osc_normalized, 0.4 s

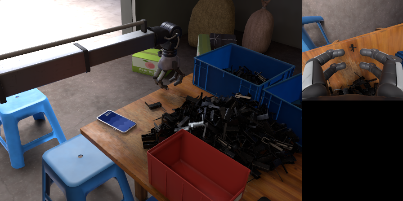R 138 986 527, 0 0 -100, 25 97 0, 32, tips 18 -24 131, 18 24 130, -18 24 131, -18 -24 131. Camera 910 156 1185, -61 57 -55, 68 73 0

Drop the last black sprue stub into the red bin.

[0.000, 0.000, -0.021, 0.000, 0.000, 0.000, 0.49, 0.000, 0.000, 0.000, 0.000, 0.000, 0.000, 0.000, 0.000, 0.000, 0.000, 0.000, 0.000]
